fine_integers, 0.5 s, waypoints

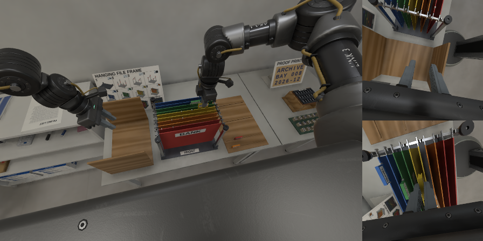R 498 -207 329, 0 0 -100, -100 2 0, 8. L 449 198 375, -1 -34 -94, -100 2 0, 31. Base. Head -12 59. Camera 117 -15 860, 50 -11 -86, -21 -98 0
49766,-20671,32932,21974,-22387,-34,776,44860,19794,37547,20129,-20475,3535,3058,0,0,0,-2099,10321

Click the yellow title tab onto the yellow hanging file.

51495,-12988,31146,22022,-22400,1,0,44833,19851,37552,20136,-20484,3532,3058,-1,0,-4,-2108,10316
